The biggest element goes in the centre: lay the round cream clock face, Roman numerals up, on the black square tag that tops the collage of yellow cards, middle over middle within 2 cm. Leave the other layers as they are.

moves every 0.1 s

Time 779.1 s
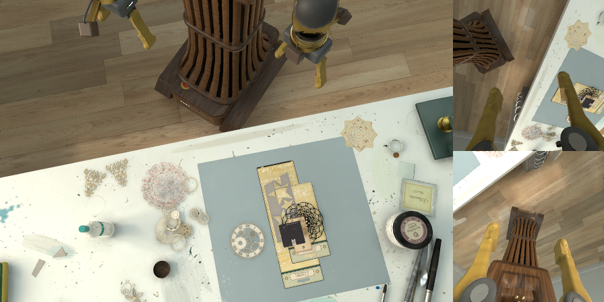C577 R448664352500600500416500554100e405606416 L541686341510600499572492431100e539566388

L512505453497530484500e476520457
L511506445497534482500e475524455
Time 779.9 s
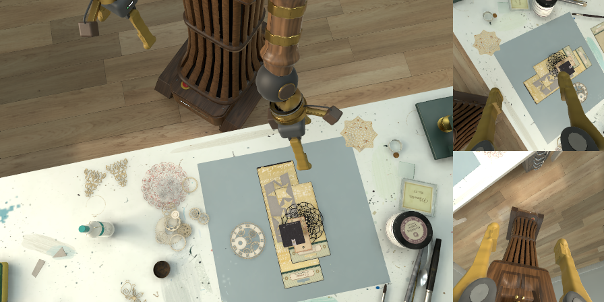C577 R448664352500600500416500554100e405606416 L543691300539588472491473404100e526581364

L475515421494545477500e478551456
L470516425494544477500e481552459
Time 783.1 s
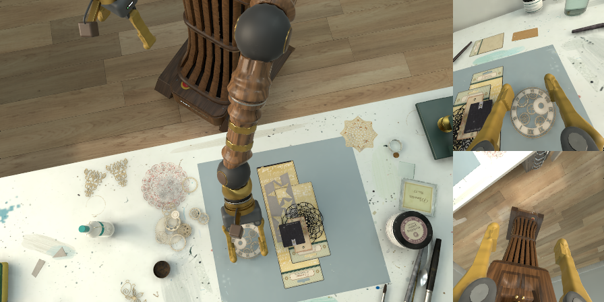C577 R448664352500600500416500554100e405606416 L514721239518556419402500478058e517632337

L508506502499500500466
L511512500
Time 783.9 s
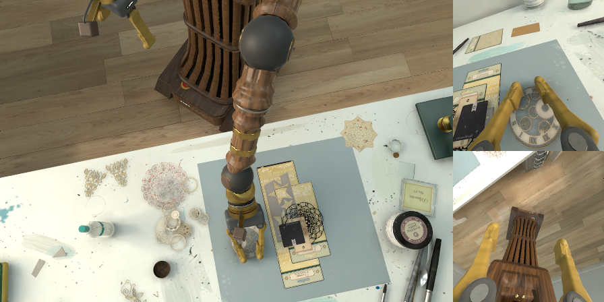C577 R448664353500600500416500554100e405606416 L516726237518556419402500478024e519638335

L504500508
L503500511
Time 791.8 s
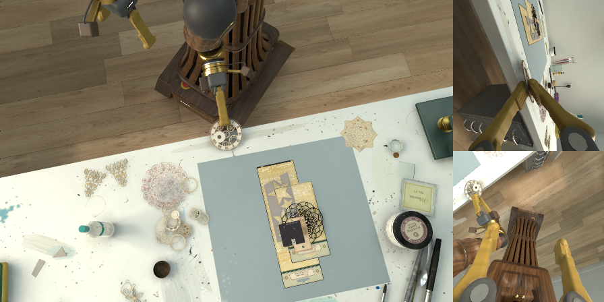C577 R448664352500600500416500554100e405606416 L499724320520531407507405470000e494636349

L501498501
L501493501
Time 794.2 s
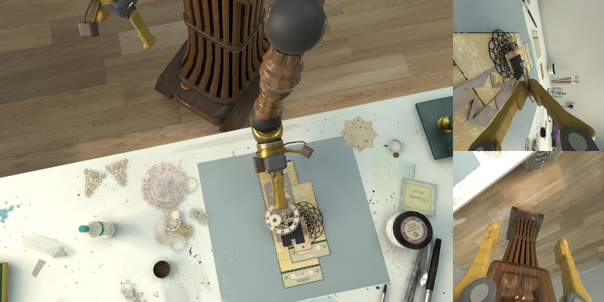C577 R448664352500600500416500554100e405606416 L534717265520534408507406467000e528623335

L525510466
L517512477
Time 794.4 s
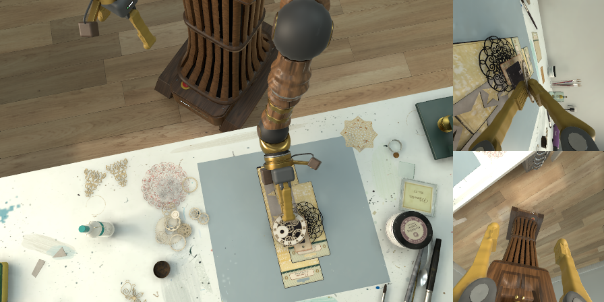C577 R448664352500600500416500554100e405606416 L538719259520534408507406467000e531625334

L510511487
L505509495
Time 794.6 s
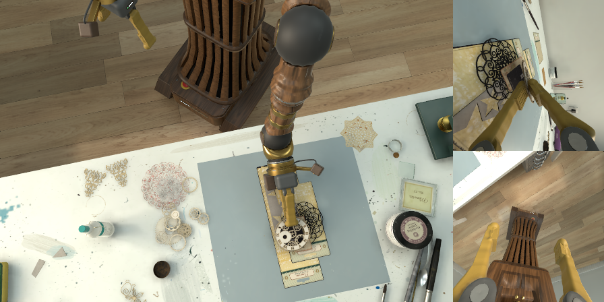C577 R448664352500600500416500554100e405606416 L540721257520534408507406467000e533628333

hold
hold
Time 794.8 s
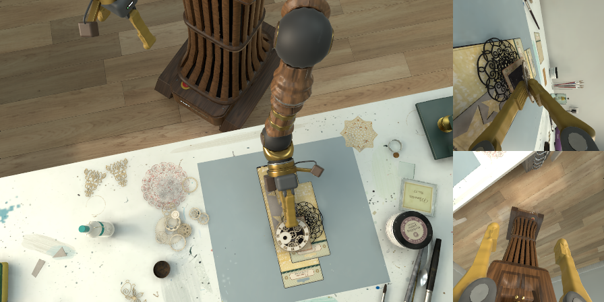C577 R448664352500600500416500554100e405606416 L540721256520534408507406467000e533630333

hold
hold
hold
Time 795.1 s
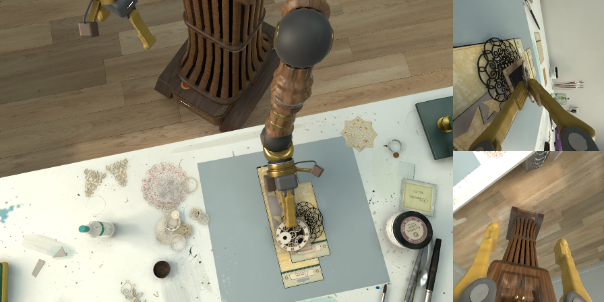C577 R448664352500600500416500554100e405606416 L540722256520534408507406467000e533630333

hold
hold
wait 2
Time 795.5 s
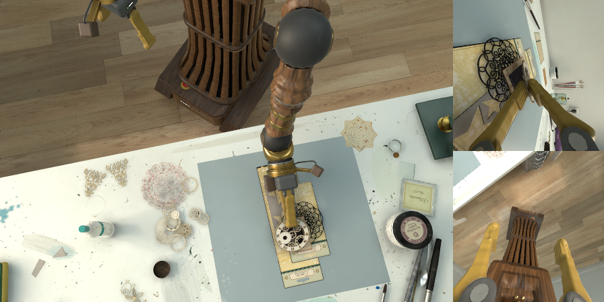C577 R448664352500600500416500554100e405606416 L540722256520534408507406467000e533630333

L501498501500500500516
hold
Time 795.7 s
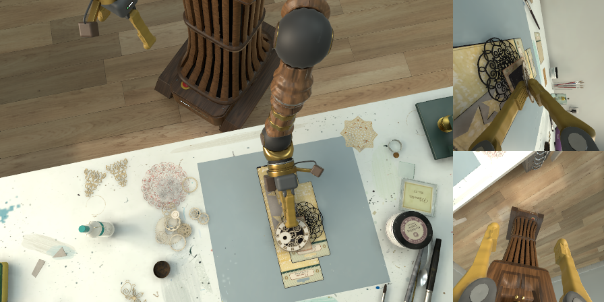C577 R448664352500600500416500554100e405606416 L540722256520534408507406467008e533630333

hold
hold
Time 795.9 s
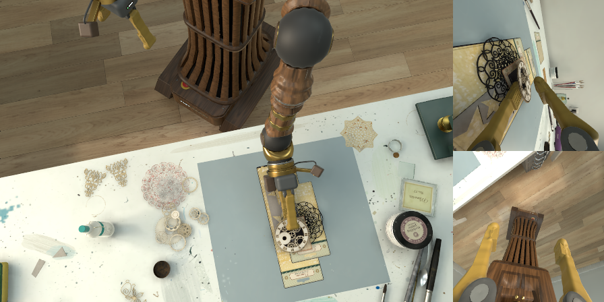C577 R448664352500600500416500554100e405606416 L540722256520534408507406467022e533630333

L502500502505500501500
L502501501515500503500
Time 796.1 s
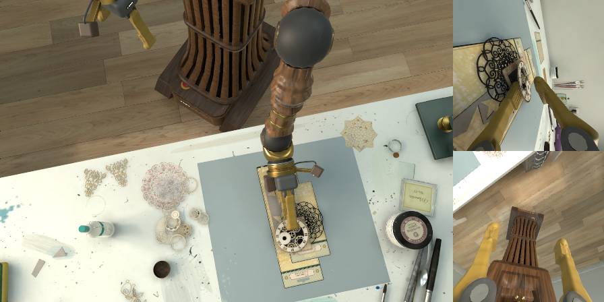C577 R448664352500600500416500554100e405606416 L540722256520535408508406466022e533629333

L503502502526500505500
L503502502534500507500
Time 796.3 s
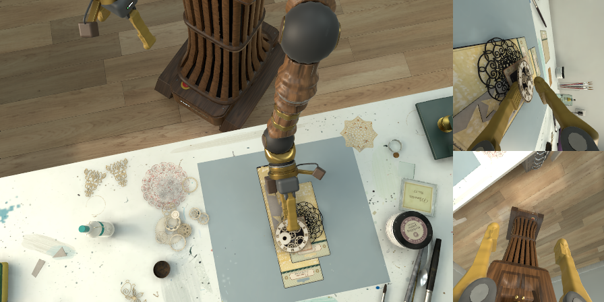C577 R448664352500600500416500554100e405606416 L540722256519546413510411455022e535625334

L503503505536500508500
L502503507535500508500
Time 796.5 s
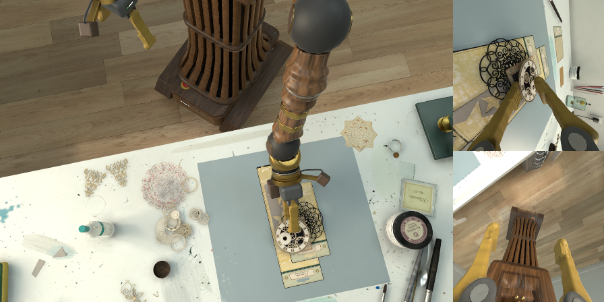C577 R448664352500600500416500554100e405606416 L541723256517564425513423438022e537619335

L500501509528500507500
L499499509519500505500
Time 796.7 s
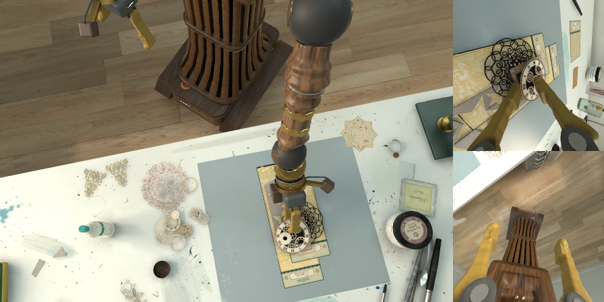C577 R448664352500600500416500554100e405606416 L541724257514574435516433427022e535617336

L499498511511500502500
L501499512
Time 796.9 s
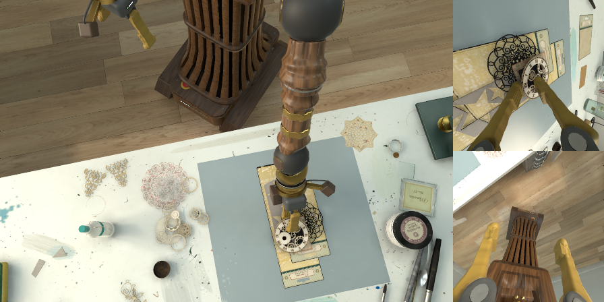C577 R448664352500600500416500554100e405606416 L539724258511582444517442420022e532616337

L501496515
L501491520
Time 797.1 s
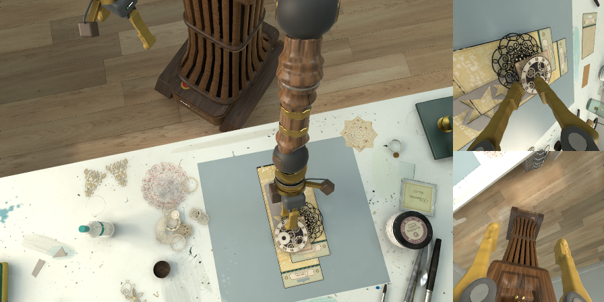C577 R448664352500600500416500554100e405606416 L539723260511583445517444419022e531615337

L500480525500499500500
L499464528
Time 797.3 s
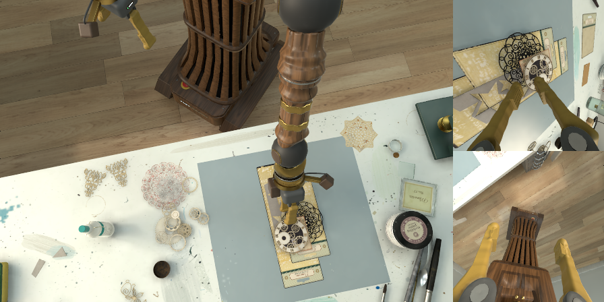C577 R448664352500600500416500554100e405606416 L538721264511583445517444419022e532611339

L499450529
L499439527
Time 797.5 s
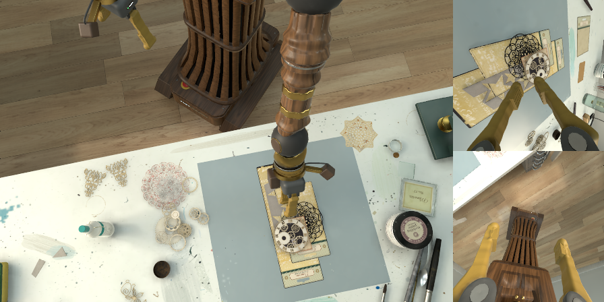C577 R448664352500600500416500554100e405606416 L537714268511583445518444419022e532603343

L500439523
L501446518
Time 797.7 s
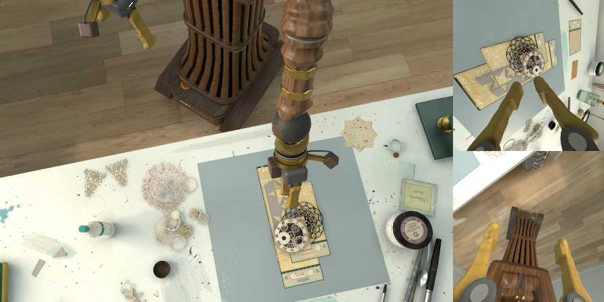C577 R448664352500600500416500554100e405606416 L536704272511583445517444419022e530595349

L502461513
L503477508
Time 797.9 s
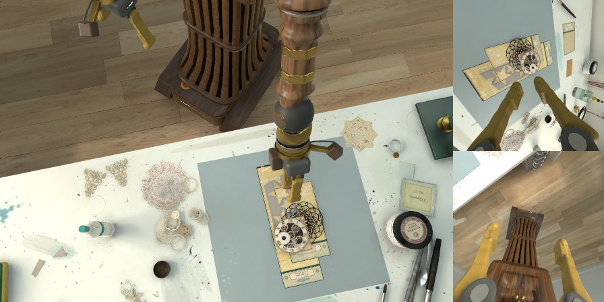C577 R448664353500600500416500554100e405606416 L536696274511583445518444419022e528589354

hold
hold
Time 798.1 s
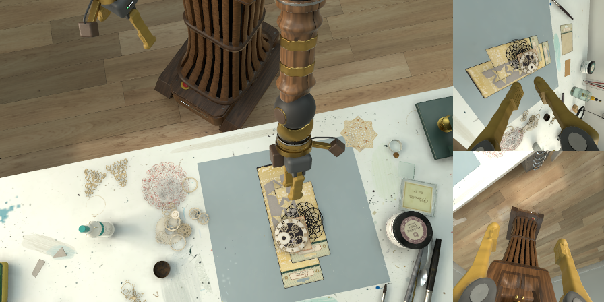C577 R448664352500600500416500554100e405606416 L536694275511583445518444419022e527588356

hold
hold
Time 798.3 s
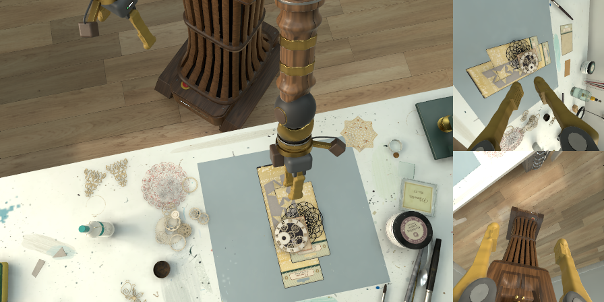C577 R448664352500600500416500554100e405606416 L536694275512583445518444419022e526588356

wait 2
L503500502
L504501502
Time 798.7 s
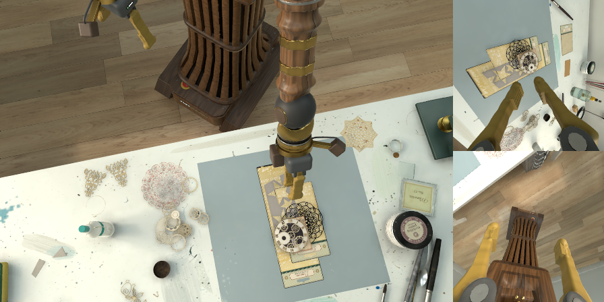C577 R448664352500600500416500554100e405606416 L536694275512583445518444419022e526588356

hold
hold
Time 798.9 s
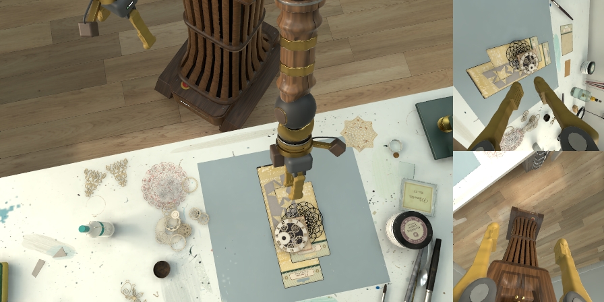C577 R448664352500600500416500554100e405606416 L536694275512583445518444419022e527588355

hold
L502499502
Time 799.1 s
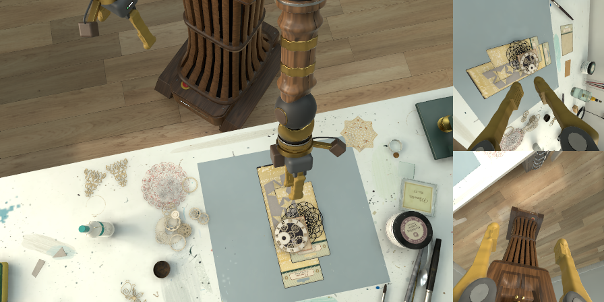C577 R448664352500600500416500554100e405606416 L536694275512583445518444419022e527588355

hold
hold
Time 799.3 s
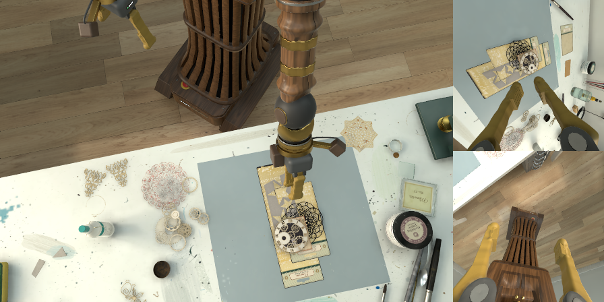C577 R448664352500600500416500554100e405606416 L536694275512583445518444419022e526588355

hold
hold
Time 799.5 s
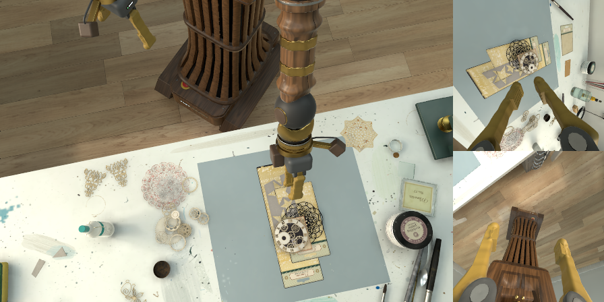C577 R448664352500600500416500554100e405606416 L536694275512583445518444419022e526588355

hold
hold
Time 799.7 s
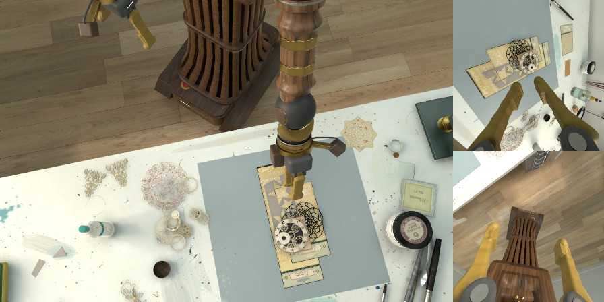C577 R448664352500600500416500554100e405606416 L536694275512583445518444419022e526588355

done
